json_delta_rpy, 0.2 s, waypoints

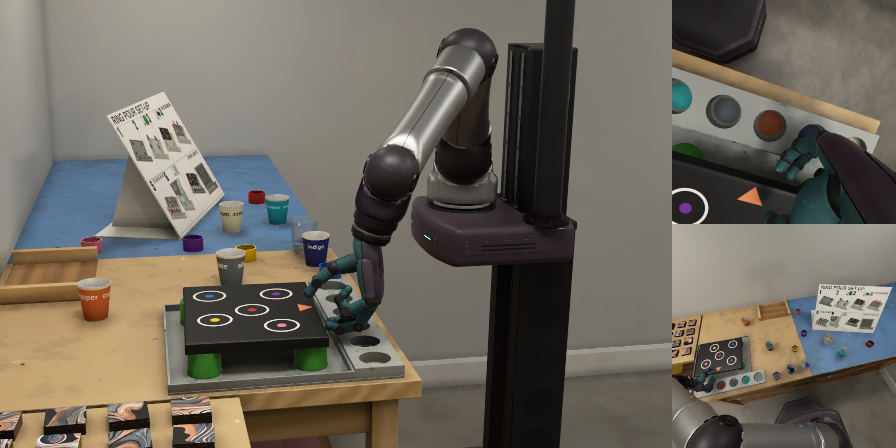R 434 470 907, 76 -28 -59, -55 20 -81, 42, tips 15 18 124, 24 75 125, 6 75 125, -10 40 66, -21 39 59. Base. Camera 686 1822 1399, -19 -95 -25, -98 19 1

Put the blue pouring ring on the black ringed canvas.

{"arm": {"position": {"x": -13.0, "y": 0.0, "z": 31.5}, "rotation": {"roll": -0.1, "pitch": 0.0, "yaw": -0.1}, "thumb": {"thumb_x": 0.1, "thumb_y": -0.2, "thumb_z": -0.1}, "index": {"index_x": 0.0, "index_y": -0.2, "index_z": 0.0}, "middle": {"middle_x": -0.1, "middle_y": -0.2, "middle_z": -0.1}, "ring": {"ring_x": -0.1, "ring_y": 0.0, "ring_z": 0.1}, "little": {"little_x": 0.3, "little_y": 0.0, "little_z": 0.1}}, "base": {"forward": -0.1, "left": -0.2, "turn_left": 0.0}}
